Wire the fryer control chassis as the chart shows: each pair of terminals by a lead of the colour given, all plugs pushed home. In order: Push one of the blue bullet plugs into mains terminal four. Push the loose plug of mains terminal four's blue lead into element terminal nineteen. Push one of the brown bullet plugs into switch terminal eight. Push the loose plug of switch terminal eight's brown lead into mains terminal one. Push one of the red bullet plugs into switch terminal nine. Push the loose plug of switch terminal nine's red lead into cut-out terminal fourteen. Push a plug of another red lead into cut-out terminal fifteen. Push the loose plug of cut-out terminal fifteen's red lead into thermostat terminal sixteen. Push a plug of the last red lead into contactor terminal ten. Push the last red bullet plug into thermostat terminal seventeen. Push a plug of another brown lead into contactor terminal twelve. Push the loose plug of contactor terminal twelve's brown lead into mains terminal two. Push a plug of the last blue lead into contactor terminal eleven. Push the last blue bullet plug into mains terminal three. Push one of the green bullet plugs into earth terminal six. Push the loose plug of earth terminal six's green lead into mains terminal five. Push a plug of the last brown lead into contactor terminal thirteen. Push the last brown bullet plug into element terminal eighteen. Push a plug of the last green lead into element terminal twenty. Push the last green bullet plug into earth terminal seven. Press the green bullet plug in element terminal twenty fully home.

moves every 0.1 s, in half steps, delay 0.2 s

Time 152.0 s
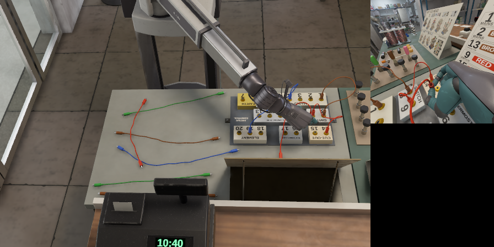C550 R584854537547573549564511424000t518538604i519559604m507533570r492529564l483531556e526810552

R504506489500500500500t501505497i501496498
hold
R497498500
hold
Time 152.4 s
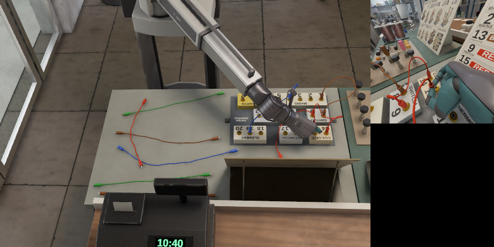C550 R587860533545573551564513424000t518538604i519559604m507533570r492529564l483531556e530816547

hold
hold
R497498497
hold
hold
